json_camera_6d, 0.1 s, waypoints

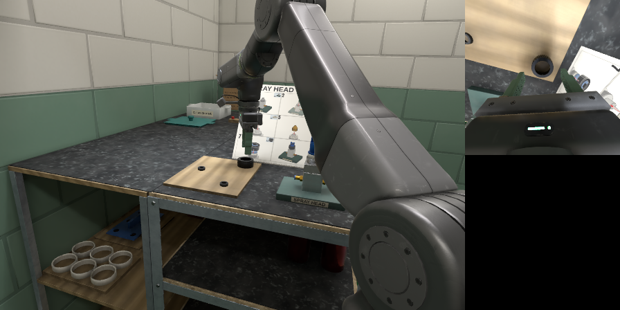R 46 -26 941, -3 95 30, -7 -30 95, 74. Base. Camera 1237, 3 -95 -30
{"arm": {"position": [0.046, -0.026, 0.941], "rotation": [-0.997, -0.009, -0.074, -0.068, -0.303, 0.951], "gripper": 0.074}, "base": [0.000, 0.000, 0.000]}

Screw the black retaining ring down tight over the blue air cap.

{"arm": {"position": [0.045, 0.008, 0.952], "rotation": [-0.998, -0.014, -0.060, -0.053, -0.300, 0.952], "gripper": 0.074}, "base": [0.000, 0.000, 0.000]}
